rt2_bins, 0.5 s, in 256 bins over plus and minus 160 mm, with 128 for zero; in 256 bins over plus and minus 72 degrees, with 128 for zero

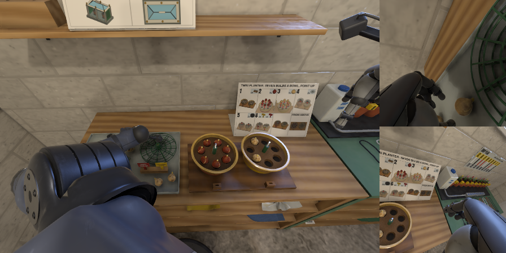R 553 -27 462, 0 0 -100, 100 0 0, 96, tips 15 -12 123, 21 106 124, 4 106 125, -13 107 122, -28 104 102. L 226 605 62, -47 29 -83, -50 -86 -2, 24, tips 15 -20 124, 15 -74 126, 6 -43 74, -10 -40 66, -22 -39 59. Base. Head 43 47. Camera 108 54 697, 49 46 -74, 68 -73 0

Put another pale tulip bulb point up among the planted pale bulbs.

0 128 128 128 128 128 128 0 128 128 128 128 128 128 128 128 128 128 128 128 128 128 128 129 128 125 142 154 129 192 128 128 128 128 128 128 128 128 128 128 128 128 128 128 128 128 128 128 128 128
